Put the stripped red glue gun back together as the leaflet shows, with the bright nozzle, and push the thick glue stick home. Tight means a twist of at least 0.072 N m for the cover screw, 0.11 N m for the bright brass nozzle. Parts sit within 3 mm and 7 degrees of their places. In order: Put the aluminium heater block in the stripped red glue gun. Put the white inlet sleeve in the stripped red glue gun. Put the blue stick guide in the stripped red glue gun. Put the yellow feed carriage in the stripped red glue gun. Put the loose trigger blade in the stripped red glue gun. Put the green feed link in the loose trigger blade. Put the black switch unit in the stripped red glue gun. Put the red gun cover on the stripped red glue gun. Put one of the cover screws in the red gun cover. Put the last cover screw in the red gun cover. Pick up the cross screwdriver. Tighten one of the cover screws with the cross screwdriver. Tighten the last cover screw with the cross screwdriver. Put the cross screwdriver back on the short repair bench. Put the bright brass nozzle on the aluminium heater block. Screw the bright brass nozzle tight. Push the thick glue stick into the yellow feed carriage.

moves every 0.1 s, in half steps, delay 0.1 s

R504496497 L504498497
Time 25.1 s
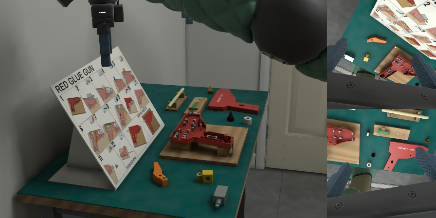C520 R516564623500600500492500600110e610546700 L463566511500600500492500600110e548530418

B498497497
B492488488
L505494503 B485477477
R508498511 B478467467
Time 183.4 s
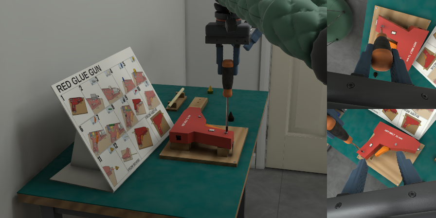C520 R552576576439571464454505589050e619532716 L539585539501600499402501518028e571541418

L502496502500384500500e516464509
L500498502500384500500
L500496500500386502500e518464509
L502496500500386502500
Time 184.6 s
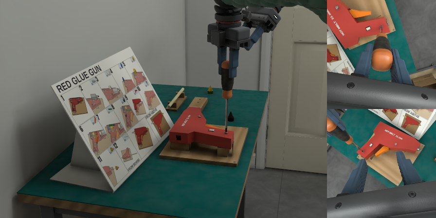C520 R552576576439570464454505589050e619532716 L538586539500600501559501419028e586518422

L500502500500604500500e463546496
L502502500500616500500
R504496499 L504502499500620500500e465548496
L504502501500618500500
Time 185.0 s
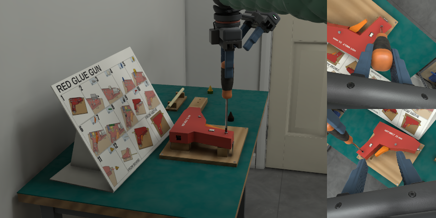C520 R551577576439571464454505589050e619532716 L538586539501600500499500400028e581525420

L504502501500618500500e467546497
L502502500500618500500
L504502499500618498500e469544497
L504502499500620498500
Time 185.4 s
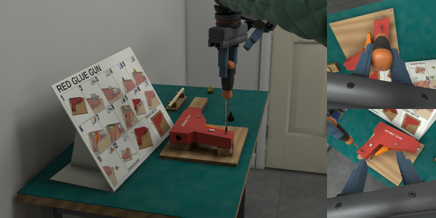C520 R552576576439571464454505589050e619532716 L538586539500600499425500434028e576534419

L504502499500618500500e472542501
L504502499500618498500
L504502499500616498500e476540502
L502502500500616498500
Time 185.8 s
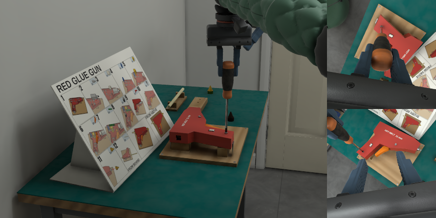C520 R552576576439571464454505589050e619532716 L539586539499600499401500514028e571541418

L504502497500620498500e476542502
L504502497500618498500
L504502497500618498500e478538504
L502502500498618498500
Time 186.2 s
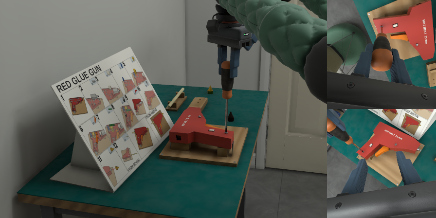C520 R552576576439571464454505589050e619532716 L539586539499600499445500583028e568548418

L502502500498618498500e479538506
L502502498498618498500
L502502498498618498500e480538503
L502502498498618498500
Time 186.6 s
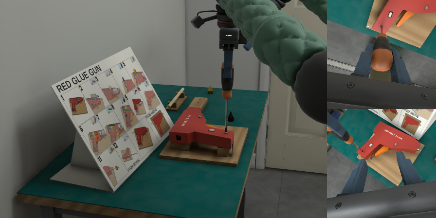C520 R552576576439571464454505589050e619532716 L539586539498600500526501597028e565555418

L502502498498620500500e481536507
L502502498498608500500
L502502498498566500500
hold
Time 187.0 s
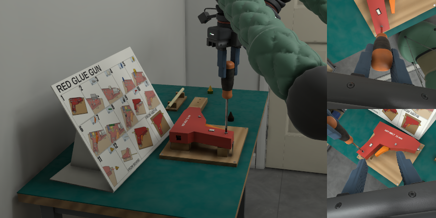C520 R552576576439571464454505589050e619532716 L539586538499600501589501546028e562562418

hold
hold
L502496500498488498500
L502490500498468498500e499488506
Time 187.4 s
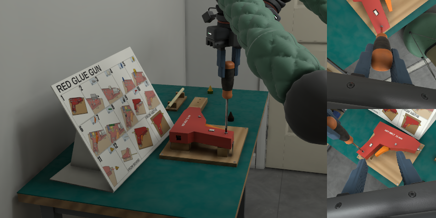C520 R552576576439571464454505589050e619532716 L539586538499600501593501538028e561563418

L502488500498434500500e505478503
L504490499500402500500e509472503
L504496499500388500500e510474498
L502496500500384500500
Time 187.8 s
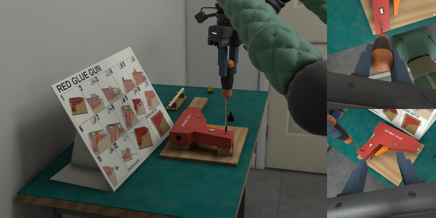C520 R552576576439571464454505589050e619532716 L538585538499600500567501574028e563558418

L502496502500384500500e509474503
L503496504502384500500
L504496501500386502500e513470502
L502498500500384500500
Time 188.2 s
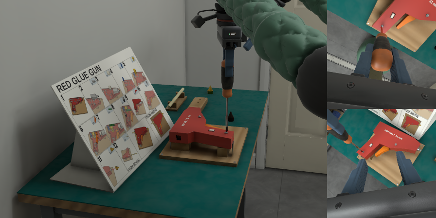C520 R552576576439571464454505589050e619532716 L539585539500600499489500599028e566552418

L502496502500386500500e511470504
L502496502500384500500
L502496502500384502500e513468506
L502498502500384502500
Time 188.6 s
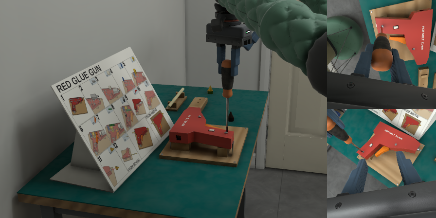C520 R552576576439571464454505589050e619532716 L539585539500600499418501557028e569545418

L502496502500386500500e513468506
L502496500500386500500
L500496500500386502500e515466508
L500496500500382502500
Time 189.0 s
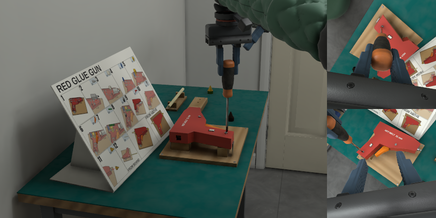C520 R552576576439571464454505589050e619532716 L539585539501600499403501477028e573537418

L502496502500384500500e516464511
L502496502500386500500
L502496500500382500500e520460513
L502498500500384500500
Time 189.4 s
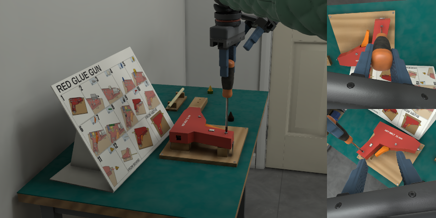C520 R552576576439571464454505589050e619532716 L538585539501600500463500407028e580527420

L502500500500380500500e521460515
L502506500500378500500
L502506500500394502500e519462517
L502504500500446500500
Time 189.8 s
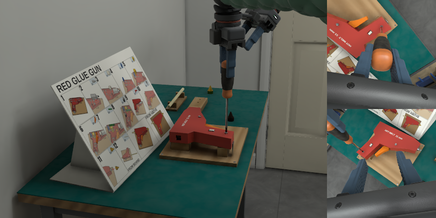C520 R552576576439571464454505589050e619532716 L538586539501600501538501407028e584521421

L502502500500510500500
L502502500500568500500
L502502500500606500500e463546496
L502502500500618500500
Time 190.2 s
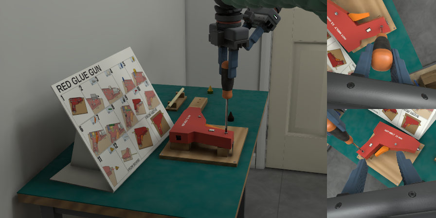C520 R552576576439571464454505589050e619532716 L538586539500600501541500409028e584521421

L502502502500620500500e464546494
L504502501500616500500
L504502501500618500500e467546497
L504502499500618500500
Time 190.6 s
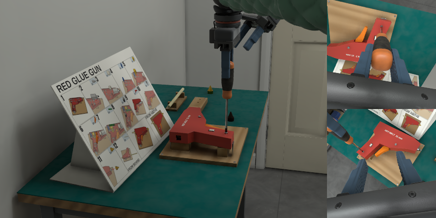C520 R552576576439571464454505589050e619532716 L538586539501600500458500409028e578529420

L502502500502618498500e469546497
L502502500500620498500
L504502499500618500500e472542501
L504502499500618500500
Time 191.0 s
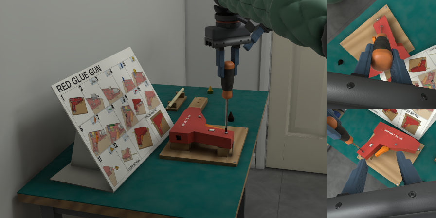C520 R552576576439571464454505589050e619532716 L538587539500600499404500471028e574537419

L504502499500616498500e474542500
L504502499500618498500
L504502497500620498500e478540502
L504502497500618498500
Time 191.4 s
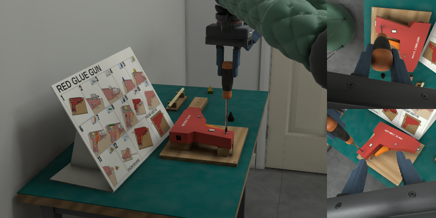C520 R552576576439571464454505589050e619532716 L539587539499600499415500553028e569544418

L502502498500618498500e478540502
L502502498500618498500
L502502498498620498500e478540504
L502502500498618498500
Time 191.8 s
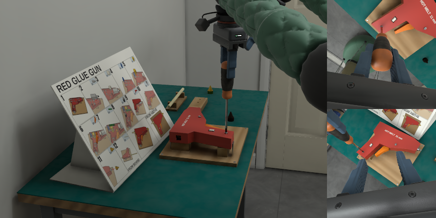C520 R552576576439571464454505589050e619532716 L538587539499600500495500600028e566553418

L502502500498616498500e479536508
L502502498498620500500
L502502498500620500500e483536505
L502502498498608500500
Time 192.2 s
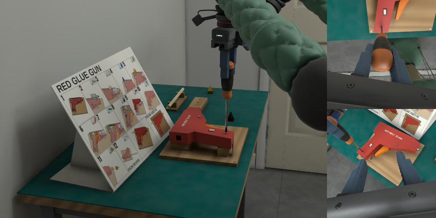C520 R552576576439571464454505589050e619532716 L538587539499600500563501578028e563558418

L502502500498566500500
hold
hold
hold
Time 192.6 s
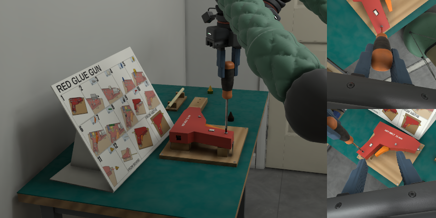C520 R552576576439571464454505589050e619532716 L538587539499600501593501537028e561562418

L502496498500486500500
L502490498500468500500
L502488500500434500500e505480503
L504490499498402500500e509468505
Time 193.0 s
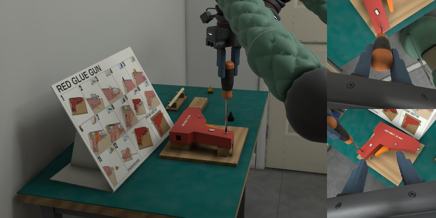C520 R552577576439571464454505589050e619532716 L538586538499600501588500547028e562562418

L504494501500388500500e511468502
L504496501500384500500
L502496502500384500500e509474503
L502498502500384500500
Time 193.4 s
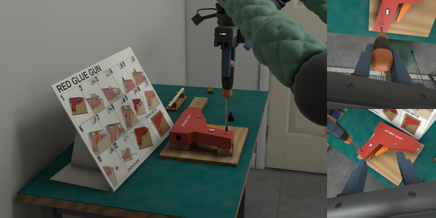C520 R552576576439570464454505589050e619532716 L539585538499600499530501595028e565554418

L502496502500386500500e511472502
L502496500500384502500
L502496502500386502500e513470502
L502498502502384500500
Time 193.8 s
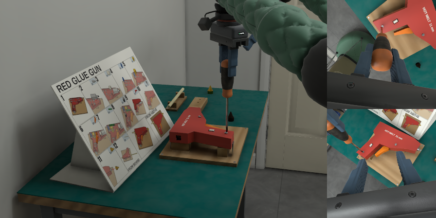C520 R552576576439571464454505589050e619532716 L539585539500600499449501586028e568548418

L502496502502384500500e513468506
L502496500500386500500
L502496502500384500500e514466508
L502498502500384500500
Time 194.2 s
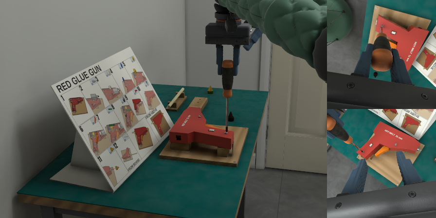C520 R552576576439571464454505589050e619532716 L538585539501600499402501519028e572541418

L500496500500386502500e514468510
L500496500500386502500
L502496502500384500500e516462511
L502496500500384500500
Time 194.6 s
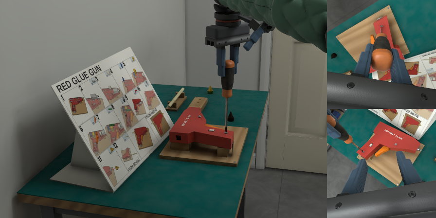C520 R552576576439571464454505589050e619532716 L538586539500600500421500439028e576533418

L502496500500382500500e520460513
L502498500500382500500
L502500500500380500500e521458519
L502504500500378500500
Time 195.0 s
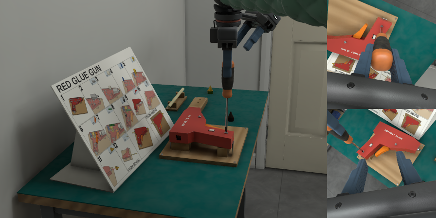C520 R552576576439571464454505589050e619532716 L538586539501600501494501400028e582525420

L504506499500394500500e517462519
L502504500500446500500
L502502500500512500500
L500502502498568500500
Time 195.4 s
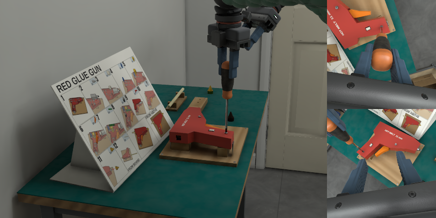C520 R552576576439570464454505589050e619532716 L538587539500600501559501419028e587517422

L500502502500604500500e463546496
L502502500500620500500
L504502499502620502500e464552492
L504502499502620500500
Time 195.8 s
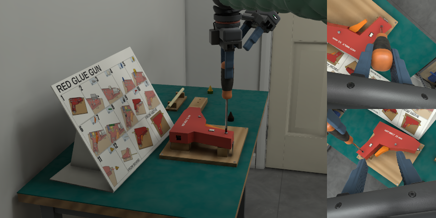C520 R552577576439571464454505589050e619532716 L538587539501600500500500400028e582524421

L502502502500618500500e465546498
L502502500500620500500
L504502499500620500500e469544499
L504502499500620500500
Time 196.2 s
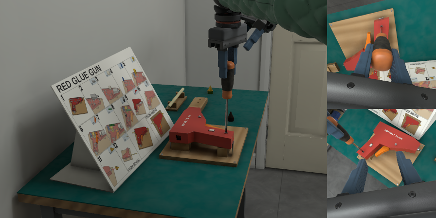C520 R552576576439571464454505589050e619532716 L538587539500600499425500434028e576533419

L504502499500618500500e472542501
L502502500500618498500
L504502499500618498500e474542502
L504502499500618498500
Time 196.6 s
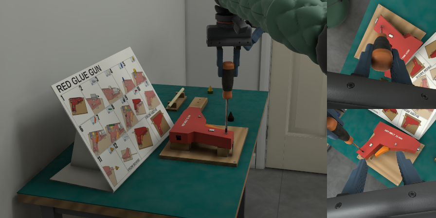C520 R552576576439571464454505589050e619532716 L538587539500600499401500513028e572541418

L504502497500616498500e478540502
L502502498500618498500
L504502497500620498500e478540502
L502502498498620498500
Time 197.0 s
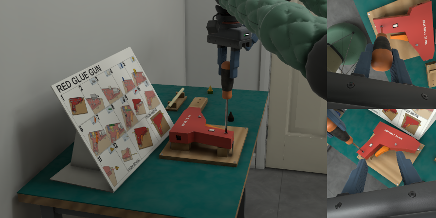C520 R552576576439571464454505589050e619532716 L539587539499600499444500583028e568548418

L502502500498620498500e477538506
L502502498498620498500
L502502498498616498500e481536505
L502502498498618498500
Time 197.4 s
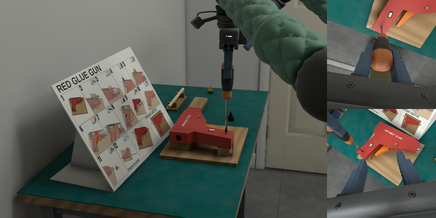C520 R552576576439571464454505589050e619532716 L539587539498600500525500597028e565554418

L502502498498618500500e481536507
L502502498498610500500
L502502498498566500500
L502502500498526500500
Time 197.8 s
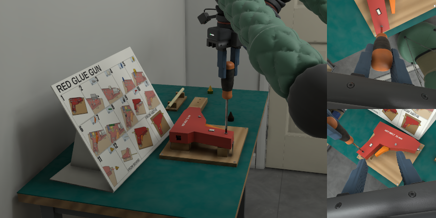C520 R552576576439571464454505589050e619532716 L538587539499600501588501547028e562561418

hold
hold
L502496498500488498500
L502490498500468498500e501488506
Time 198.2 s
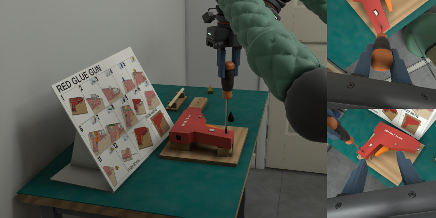C520 R552576576439571464454505589050e619532716 L539587539498600501593501538028e562562418

L502488500500434500500e505478505
L504490499498404500500e507472505
L504494501500388500500e509474503
L502496502500388500500
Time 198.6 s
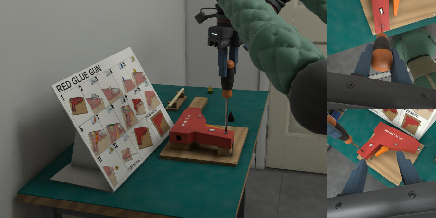C520 R552576576439571464454505589050e619532716 L538586538499600500567501574028e563557418

L502498500500388500500e509474503
L502500502500386500500
L504502501500384502500e511472502
L502506502500386502500
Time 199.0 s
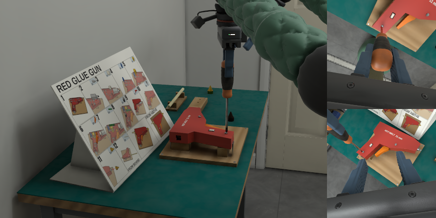C520 R552576576439571464454505589050e619532716 L538586538500600499491501600028e566551418

L502506500500422500500
L502504500500482498500e497500505
L502502500500534498500
L502502500500568498500
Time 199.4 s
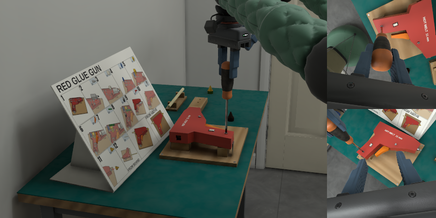C520 R552576576439571464454505589050e619532716 L539587539499600500442500581028e568547418

L502502500500586500500e483528505
L504502499500592500500
L504502499498580500500
L502502500498562500500
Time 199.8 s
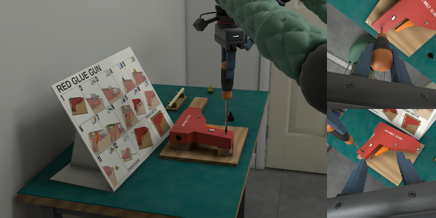C520 R552576576439571464454505589050e619532716 L539587539499600500492500600028e566551417

L502502500498538498500e489514506
L502502500500518498500
hold
hold
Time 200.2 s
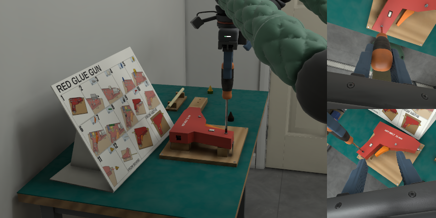C520 R552576576439571464454505589050e619532716 L538587539499600500520500598028e565554418

L504484499498506500500
L503470504500508500500
L499462518510518496500
L498460539523530494500e486512511
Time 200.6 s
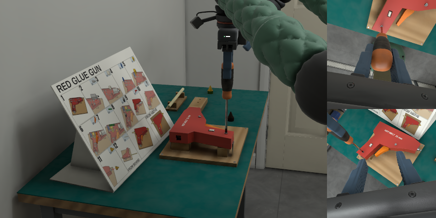C520 R551577576439571464454505589050e619532716 L538587539499600500522500597028e565554418

L497490555536546486500e474544513
L493506568545560476500e461570519
L490512575547568468500
R498502498 L494510574547570464500
